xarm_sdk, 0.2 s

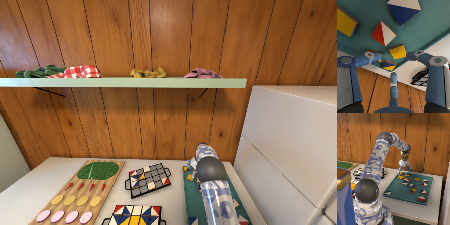R 692 1 68, 21 13 -97, -17 98 10, 60, tips 0 -38 139, 33 19 140, -32 19 139. Base. Camera 33 154 767, 93 3 -35, 4 -100 0
arm.set_servo_cartesian([691.7, 1.5, 67.8, 174.3, 13.0, -171.5])
arm.set_gripper_position(359)
arm.move_thumb(0.0, -38.3, 139.5)
arm.move_index(33.3, 19.1, 139.8)
arm.move_middle(-32.3, 18.9, 139.3)
base.move(0.0, 0.0, 0.0)

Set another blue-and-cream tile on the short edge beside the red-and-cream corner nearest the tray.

arm.set_servo_cartesian([698.6, -52.1, 67.5, 174.3, 13.0, -168.5])
arm.set_gripper_position(358)
arm.move_thumb(0.0, -38.4, 139.2)
arm.move_index(33.0, 19.8, 139.9)
arm.move_middle(-32.7, 19.0, 139.4)
base.move(0.0, -0.2, 0.0)
